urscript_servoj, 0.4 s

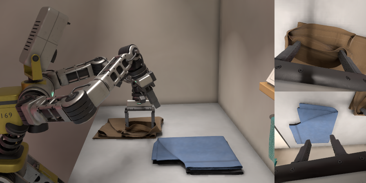R joints 108 55 -77 98 88 -96 39, 502 -268 997, 43 3 -90, -8 100 0, 52. L joints 104 7 -105 72 -67 77 -44, 487 -28 820, -4 -13 -99, -97 25 0, 104. Torso joints 241. Base. Camera 237 -1463 1350, 16 96 -24, 98 -18 -4
servoj([1.8890, 0.9538, -1.3510, 1.7124, 1.5404, -1.6789, 0.6799]) # right
rq_move(134) # right
servoj([1.8118, 0.1274, -1.8347, 1.2507, -1.1719, 1.3359, -0.7709]) # left
rq_move(13) # left
set_torso([0.241])
set_base([0.000, 0.000, 0.0000])

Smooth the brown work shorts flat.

servoj([1.8085, 0.1013, -1.8300, 1.2320, -1.1707, 1.3346, -0.7602]) # left
set_base([0.000, 0.000, 0.0001])
